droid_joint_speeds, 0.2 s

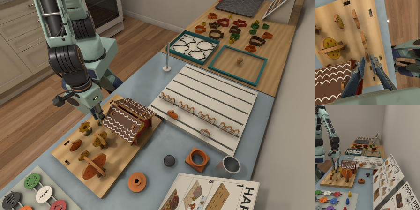R joints 61 15 -1 125 1 40 50, 210 -333 70, 0 0 -100, -92 38 0, 22. Torso joints 334. Base. Camera 512 -628 609, -12 60 -79, 98 21 0

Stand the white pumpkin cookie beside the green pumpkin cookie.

[-0.04, -0.40, -0.03, -0.17, -0.01, 0.56, -0.05, 0.83, 0.000, 0.000, 0.000, 0.00]
